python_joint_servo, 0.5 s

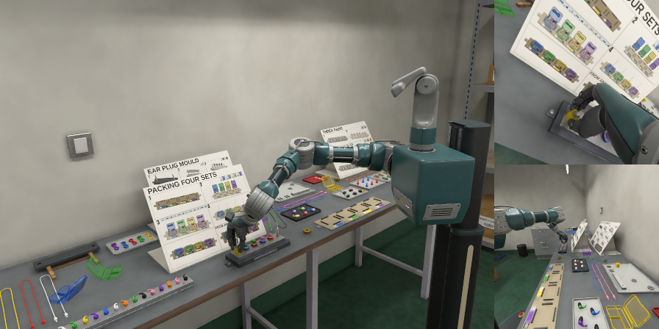R joints 96 10 -110 72 66 -91 120, 652 -26 54, 4 -1 -100, 58 -82 3, 14, tips 15 31 124, 24 59 125, 6 60 125, -10 43 56, -22 42 51. Torso joints 605. Base. Camera 617 1096 668, -1 -96 -27, -100 2 -5
arm.servo_j([1.668, 0.173, -1.913, 1.263, 1.152, -1.588, 2.094])
arm.gripper.move(0.014)
arm.move_thumb(0.015, 0.031, 0.124)
arm.move_index(0.024, 0.059, 0.125)
arm.move_middle(0.006, 0.060, 0.125)
arm.move_ring(-0.010, 0.043, 0.056)
arm.move_little(-0.022, 0.042, 0.051)
torso.move(0.605)
base.move(0.000, 0.000, 0.000)

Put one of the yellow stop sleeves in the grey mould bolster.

arm.servo_j([1.667, 0.173, -1.913, 1.263, 1.150, -1.587, 2.094])
arm.gripper.move(0.019)
arm.move_thumb(0.015, 0.028, 0.124)
arm.move_index(0.024, 0.062, 0.125)
arm.move_middle(0.006, 0.063, 0.125)
arm.move_ring(-0.010, 0.043, 0.055)
arm.move_little(-0.021, 0.041, 0.051)
